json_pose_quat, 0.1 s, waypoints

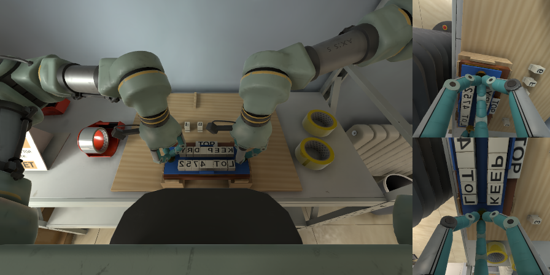R 333 -105 1010, -2 -3 -100, 86 -51 -1, 7, tips 0 -12 146, 10 5 146, -9 5 146. L 335 105 1011, 0 0 -100, 76 65 0, 0, tips 0 9 145, 6 -3 144, -7 -3 143. Base. Head 0 54. Camera 99 0 1417, 58 0 -81, 0 -100 0
{"right": {"position": [0.333, -0.105, 1.010], "rotation": [0.006, 0.869, 0.494, -0.017], "gripper": 0.007, "thumb": [0.000, -0.012, 0.146], "index": [0.010, 0.005, 0.146], "middle": [-0.009, 0.005, 0.146]}, "left": {"position": [0.335, 0.105, 1.011], "rotation": [0.000, 0.420, 0.908, -0.001], "gripper": 0.000, "thumb": [0.000, 0.009, 0.145], "index": [0.006, -0.003, 0.144], "middle": [-0.007, -0.003, 0.143]}, "base": [0.000, 0.000, 0.000], "head": [0.000, 0.944]}

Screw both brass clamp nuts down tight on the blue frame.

{"right": {"position": [0.333, -0.106, 1.009], "rotation": [0.005, 0.671, 0.742, -0.007], "gripper": 0.009, "thumb": [0.000, -0.013, 0.146], "index": [0.011, 0.006, 0.147], "middle": [-0.010, 0.006, 0.147]}, "left": {"position": [0.335, 0.104, 1.010], "rotation": [0.000, 0.247, 0.969, -0.001], "gripper": 0.007, "thumb": [0.000, 0.013, 0.147], "index": [0.010, -0.006, 0.147], "middle": [-0.010, -0.006, 0.146]}, "head": [0.011, 0.940]}
